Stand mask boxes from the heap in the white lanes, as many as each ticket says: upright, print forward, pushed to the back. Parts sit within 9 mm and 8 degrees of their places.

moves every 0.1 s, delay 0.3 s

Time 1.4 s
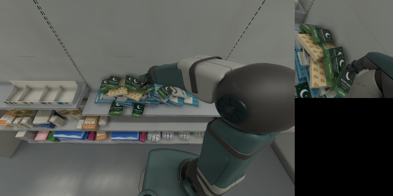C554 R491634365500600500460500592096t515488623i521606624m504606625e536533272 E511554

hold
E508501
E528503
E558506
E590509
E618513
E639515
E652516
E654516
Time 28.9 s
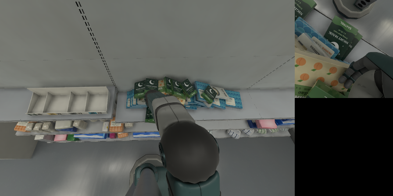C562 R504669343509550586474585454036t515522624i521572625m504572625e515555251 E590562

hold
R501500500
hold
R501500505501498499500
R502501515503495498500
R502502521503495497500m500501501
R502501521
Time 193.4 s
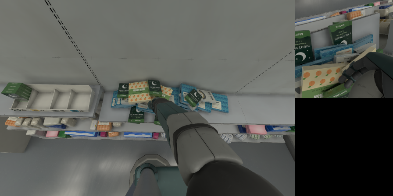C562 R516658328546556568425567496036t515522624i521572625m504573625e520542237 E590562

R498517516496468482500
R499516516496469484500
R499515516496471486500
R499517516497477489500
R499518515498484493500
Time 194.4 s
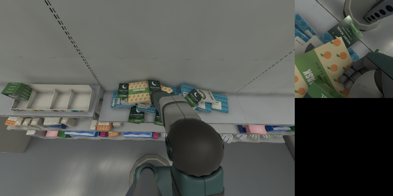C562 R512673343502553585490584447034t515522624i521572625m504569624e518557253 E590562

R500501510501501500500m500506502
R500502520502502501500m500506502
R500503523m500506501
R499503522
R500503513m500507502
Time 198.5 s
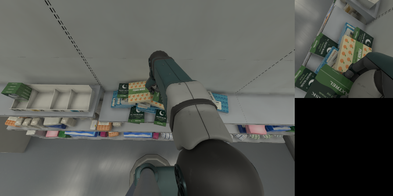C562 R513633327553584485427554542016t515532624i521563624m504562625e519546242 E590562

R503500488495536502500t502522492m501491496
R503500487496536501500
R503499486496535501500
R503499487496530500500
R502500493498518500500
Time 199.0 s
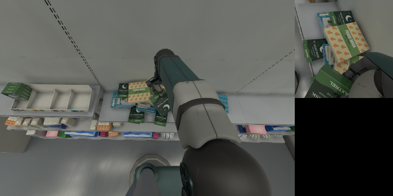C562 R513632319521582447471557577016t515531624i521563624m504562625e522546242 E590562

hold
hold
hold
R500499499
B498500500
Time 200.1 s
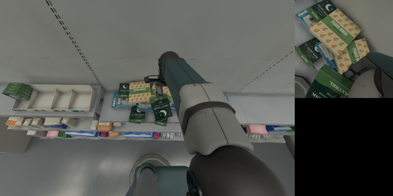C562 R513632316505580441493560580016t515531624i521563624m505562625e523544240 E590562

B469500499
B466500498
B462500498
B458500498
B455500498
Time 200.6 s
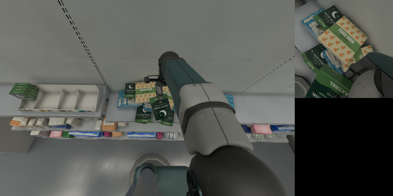C562 R513632316505580441493560580016t515531624i521563624m505562625e521544240 E590562

Rt503522492i500488496 B451500498
B448500498
B445500498
B442500497
B439500497
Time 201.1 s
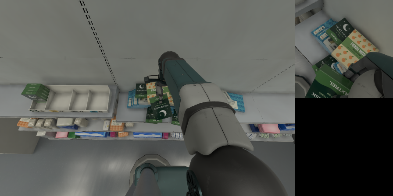C562 R513632316505580441493560580016t515531624i521563624m505562625e520544240 E590562

B437500497
B435500497
B433500497
B431500497
B430500497
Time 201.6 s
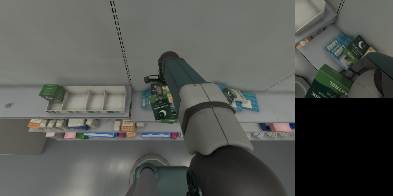C562 R513632316505580441493560580016t515531624i522563624m505562625e523544240 E590562

B428500497
B426500497
B426501497
B425501497
B425500498
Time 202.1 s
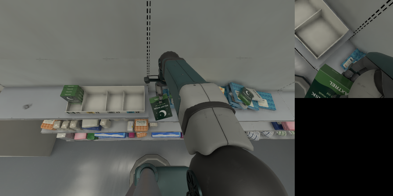C562 R513632316505580441493560580016t515531624i522563624m505562625e523544240 E590562

B424500499
B424500497
B425500497
B426500497
B426500497
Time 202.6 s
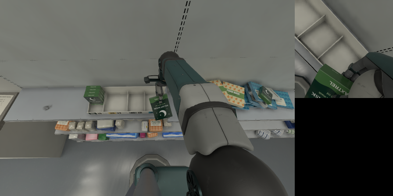C562 R513632316505580441493560580016t515531624i522563624m505562625e519544240 E590562

B427501497
B427501497
Rt503522492m500490495 B429500498
B431500499
B433500497
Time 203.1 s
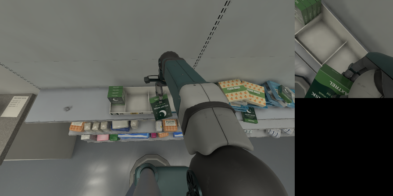C562 R514632316505580441493560580016t515531624i522563624m505562625e519544240 E590562

B435500497
B438500498
B440500497
B442500497
B445500498
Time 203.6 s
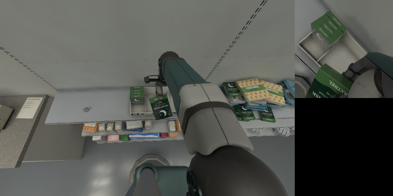C562 R514632316505580441493560580016t516531624i522563624m504561624e523544240 E590562

B449500498
B452500498
B455500498
B458500498
B462500498
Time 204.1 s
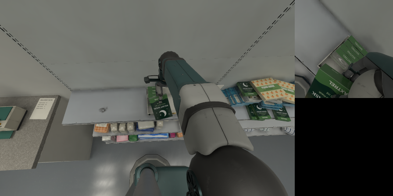C562 R514632316505580441493560580016t516531624i522563624m504561624e521544240 E590562

B466500499
B470500499
B474500499
B478500499
B482500499
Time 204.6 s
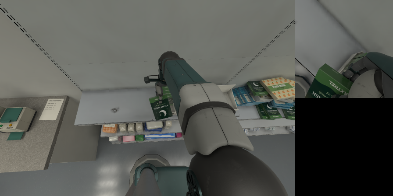C562 R514632316505580441493560580016t516531624i522563624m504561624e523544240 E590562

B486500500
B490500500
B494500500
hold
hold
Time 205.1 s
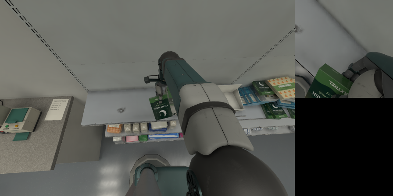C562 R514632316505580441493560580016t516531624i522563624m504561624e523544240 E590562

hold
hold
hold
R495514499499503500500t501521493i499489497m500492497
R491530498498507500500t501518494i499491497m500493497
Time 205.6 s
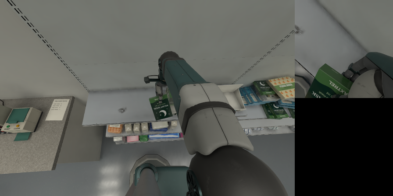C562 R513632316505580441493560580016t516531624i522563624m504561624e523544240 E590562

R488543498497510500500t500517494i499492497
R485550498496512499500t500515495i499493498m500494497
R484555496496513499500
R485555497497512499500t501514496i500493498
R488554501497510499500t500513496i500493498
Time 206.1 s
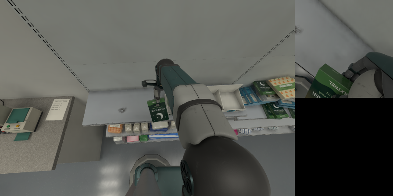C562 R509646315498578438503562578017t516531624i521563624m504562624e521550247 E590562

R492552506498509499500m501494498
R498544513499506499500
R503535519500503500500t500513496i500494498
R505527517
R503521511t502512497
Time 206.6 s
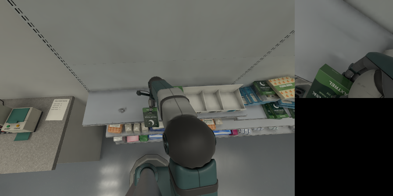C562 R502676316487574434519567572017t515531624i521564624m504562624e517566260 E590562

R501513505t505512497i499495499m500490495
hold
Rt507513497
hold
R499501500502501500500t505510498i500496499m500492497
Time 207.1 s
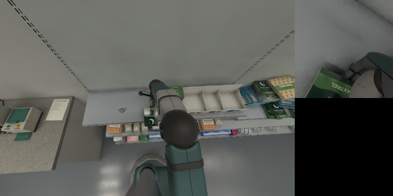C562 R504687323486574434520568571020t512530624i521564625m505565626e518576265 E590562

R499501502t501504500i500499500m500497499
R499501504t500499500i500501500m500501500
R500502507t500498500i500503500m500503500
R501502509501501500500t500497500i500505500m500505500
R502501511t502495500i500507500m500507499
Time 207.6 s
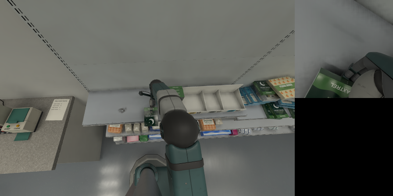C562 R504687324486574434521567571023t512528624i521565625m505566626e518576266 E590562

R503499511t503495500i500507500
R502492508t503497500i500503500m500502499
R501485505i500499500
R500478501m499498500
R500474498
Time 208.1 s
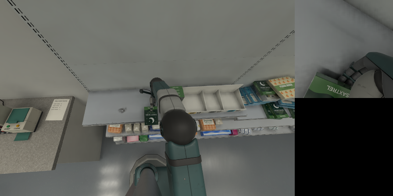C562 R505688328485575435521567571036t513522624i521573625m505573626e518580267 E590562

R499472497
R499474497
R500484499
R500494499
hold
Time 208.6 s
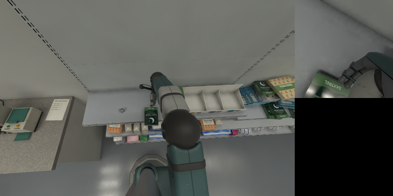C562 R505675329485575435521566572036t515521624i521572625m504572626e519572263 E590562

hold
B500500501
B500500510
B500500525
B500500535
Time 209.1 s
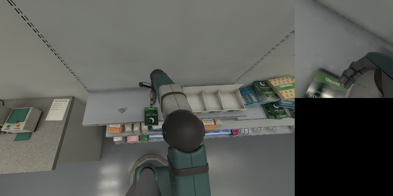C562 R505672328485575435521566572036t515521624i521572625m504572626e519571263 E590562

R498500500 B500500532
B500500517
R502500499
hold
R501500500
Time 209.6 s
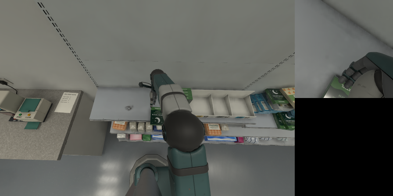C562 R505672329485575435521566572036t515521624i521572625m504572626e519571263 E590562

hold
hold
hold
hold
R502500483501491501500
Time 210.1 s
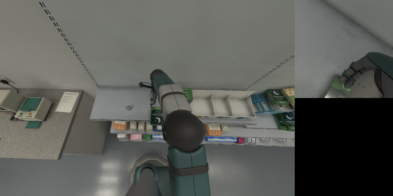C562 R505672329485575435521566572036t515521624i521572625m504572626e519571263 E590562

R503500465503481502500
R503499457504472502500
R502499458505466502500
R501501469505463501500
R500502481505462501500
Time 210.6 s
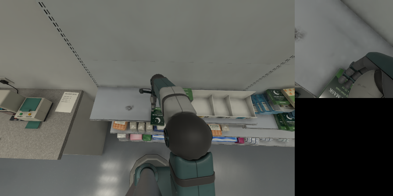C562 R507672317500577436501564577036t515521624i521572625m504572626e519561257 E590562

R499502488505462500500
R499502490506462499500
R499503490506462499500
R500502489506462498500
R500503489506462497500
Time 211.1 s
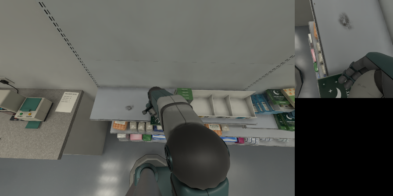C562 R508674306538583459447556564036t515521624i521572625m504572626e517552249 E590562

R501503489506462496500
R505503489506462496500
R508504489507462495500
R509504489508463494500
R508504489508463493500
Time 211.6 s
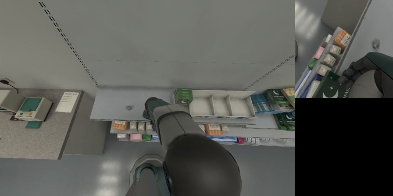C562 R510675302557582505419555521036t515521624i521572625m504572626e516547243 E590562

R506504489508463492500
R505504489507463491500
R505504489508463490500
R504505489508464490500
R502507489508464489500
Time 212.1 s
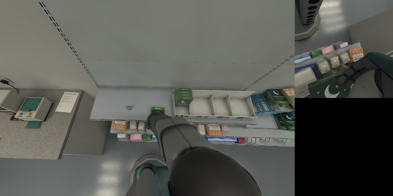C562 R513677299546570554430566474036t515521624i521572625m504572626e516543238 E590562

R501509489509464488500
R503516488509466487500
R506523488508469487500
R507528495507477489500
R507529501505485492500
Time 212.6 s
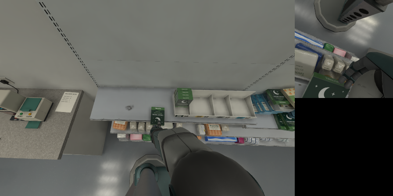C562 R513681294511552584472583452036t515521624i521572625m504572626e516545240 E590562

R505519502502492496500
hold
R501500499500500500500
hold
R500500502
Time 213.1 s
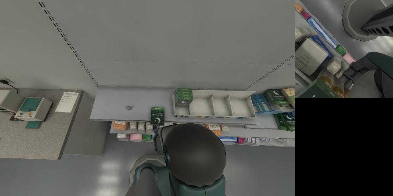C562 R514692293494546589495589454036t515521624i521572625m504572626e516554250 E590562

R500499512500501500500
R501498521
R502498524500502500500
R502499521
R501500513
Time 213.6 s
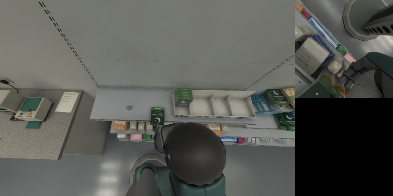C562 R515692298495546589495589454036t515521624i521572625m504572626e517555251 E590562

hold
hold
hold
Rt500505500i500495500m500494500
hold
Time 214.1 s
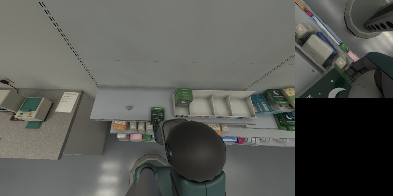C562 R515692304497546589494589454036t515521624i521572625m504572626e518555252 E590562

Ri500495500m500494500
Rt500504500i500495500m500500499
Rt500504500i500495500
Rt500504500i500495500
Rt500503499i500497499m500498500
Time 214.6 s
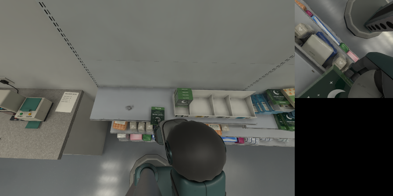C562 R515692304497546589494589454025t515526624i521566625m504567626e518555252 E590562

Rt501513496i500491497m501495499
Rt502523493i499486495m501492498
Rt503524491i499484494m500492497
R500497499499501500500t503524491i499483494m500492497
R499483498493503500500
R498469496486507501500t503523492
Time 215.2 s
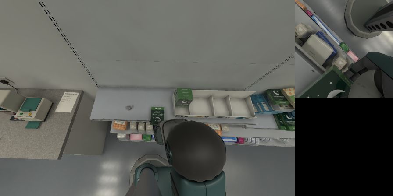C562 R515692304497545589494589454020t515530624i521563625m504565625e518555252 E590562

R497467497484518505500
R497473501486529507500
R496478505488535508500
R496480506489537507500
R497481506490537506500
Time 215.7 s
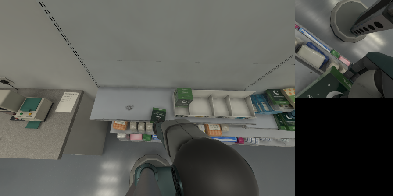C562 R515681302510561578479578441017t515531623i521562625m504564624e518547243 E590562

R497482505492537505500
R497483505495538504500
R498483506497539504500
R499483506499539504500
R499484505500538504500
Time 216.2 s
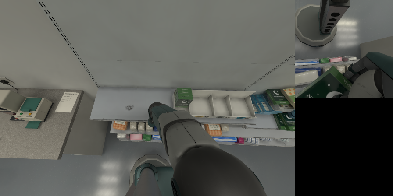C562 R515670303549577541431563464017t515531624i521562625m504564624e517544239 E590562

R500484505500539504500
R501484505500539504500
R501484505501539505500
R501484505503538505500
R502484503508536507500
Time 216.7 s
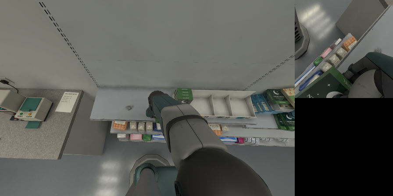C562 R515662305558581503419558514017t515531624i521562625m504564624e518543238 E590562

R503484502513535508500
R503485500516534510500
R503485500518532512500
R503486500519530514500
R504486499519529516500
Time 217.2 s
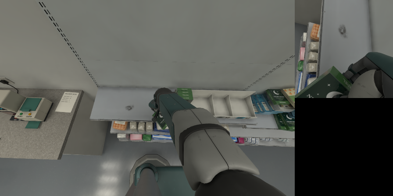C562 R515654306536591481446537576017t515531624i521562625m504564624e522537229 E590562

R504487498518527517500
R503489498516523516500
R502493499510514510500
hold
hold
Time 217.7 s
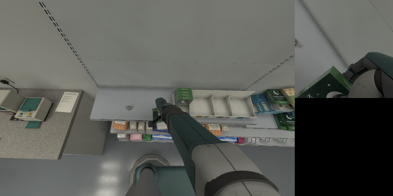C562 R515647307503600503489497599017t515531624i521562625m504564624e525531216 E590562

hold
B501500500
B510500497
B524500492
B536500488
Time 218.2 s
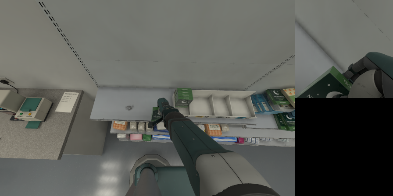C562 R515646307500600506493494600017t515531624i521562625m504564624e525531215 E590562

B539500488
B531500490
R496499499500500500500 B515500494
hold
hold
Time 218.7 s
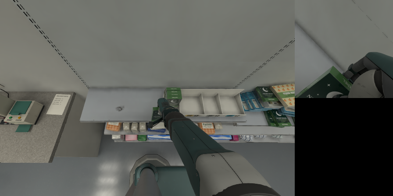C562 R514646307499600506493494600017t515531624i521562625m504564624e523531215 E590562

hold
hold
hold
hold
hold
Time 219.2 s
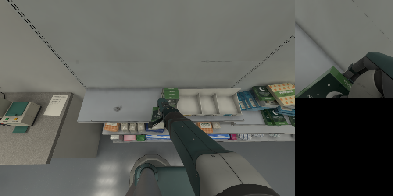C562 R515646307500600506493494600017t515531624i521562625m504564624e525531215 E590562

hold
hold
R515502507507502500500
R528505515515505499500
R536508520518506498500
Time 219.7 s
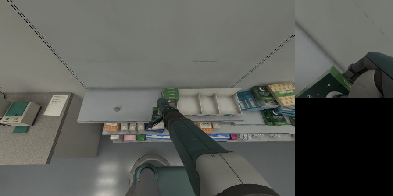C562 R515646307500600506493494600017t515531624i521562625m504564624e525531215 E590562

R539508521519506497500
R534507518517505496500
R526505513514504497500
R516503507508503498500
hold
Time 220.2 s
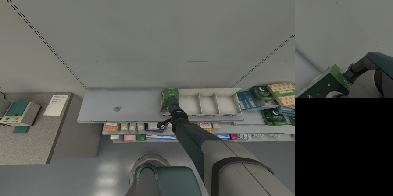C562 R531649316505594532501467595017t515531624i521562625m504564624e528534223 E590562

hold
hold
R500512501501500499500
R499524504
R499529507
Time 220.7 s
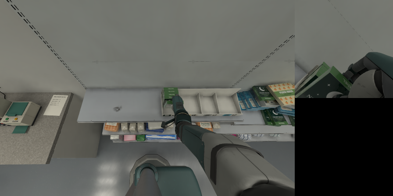C562 R536650319508591541504458591017t515531624i521562625m504564624e531537229 E590562

R500529508500500500500
R500524508
R500517508
R500509505
hold
